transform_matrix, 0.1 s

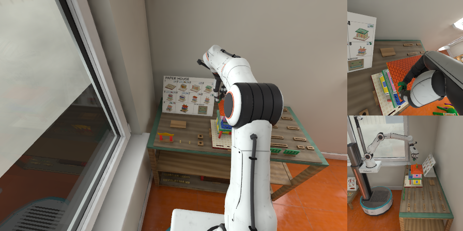R 761 -30 1064, -15 5 -99, 59 -80 -13, 0, tips 17 55 176, 23 83 177, 9 64 89, -14 61 80, -31 60 72. Base. Camera 24 165 1615, 71 8 -70, 11 -99 0
matrix: 0.795 0.587 -0.150 0.761 0.599 -0.800 0.046 -0.030 -0.093 -0.126 -0.988 1.064; gripper: 0.000; thumb: 0.017 0.055 0.176; index: 0.023 0.083 0.177; middle: 0.009 0.064 0.089; ring: -0.014 0.061 0.080; little: -0.031 0.060 0.072
base: 0.000 0.000 0.000

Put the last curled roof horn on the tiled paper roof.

matrix: 0.611 0.780 -0.138 0.774 0.790 -0.612 0.036 -0.055 -0.057 -0.131 -0.990 1.085; thumb: 0.018 0.063 0.174; index: 0.024 0.076 0.174; ring: -0.015 0.060 0.080
